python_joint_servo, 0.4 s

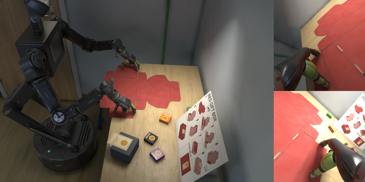R joints 29 30 -25 101 25 -84 28, 533 -227 799, -5 1 -100, 100 -1 -5, 96, tips 15 -12 123, 23 106 124, 7 106 125, -10 40 66, -21 39 59. L joints 31 28 -27 101 23 -84 28, 537 212 797, -4 0 -100, -100 1 4, 96, tips 15 12 123, 24 -106 124, 6 -106 126, -10 -40 66, -22 -39 60. Torso joints 369. Base. Camera 641 -1244 1888, -2 74 -67, 100 5 2
right.servo_j([0.515, 0.515, -0.432, 1.771, 0.429, -1.464, 0.490])
right.gripper.move(0.096)
right.move_thumb(0.015, -0.012, 0.123)
right.move_index(0.023, 0.106, 0.124)
right.move_middle(0.007, 0.106, 0.125)
right.move_ring(-0.010, 0.040, 0.066)
right.move_little(-0.021, 0.039, 0.059)
left.servo_j([0.538, 0.491, -0.471, 1.755, 0.409, -1.462, 0.492])
left.gripper.move(0.096)
left.move_thumb(0.015, 0.012, 0.123)
left.move_index(0.024, -0.106, 0.124)
left.move_middle(0.006, -0.106, 0.126)
left.move_ring(-0.010, -0.040, 0.066)
left.move_little(-0.022, -0.039, 0.060)
torso.move(0.369)
base.move(0.000, 0.000, 0.000)

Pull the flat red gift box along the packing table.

right.servo_j([0.557, 0.531, -0.411, 1.768, 0.499, -1.474, 0.430])
right.move_middle(0.006, 0.106, 0.125)
left.servo_j([0.569, 0.483, -0.476, 1.802, 0.438, -1.531, 0.488])
left.move_index(0.023, -0.106, 0.124)
left.move_middle(0.006, -0.105, 0.126)
left.move_little(-0.021, -0.039, 0.061)
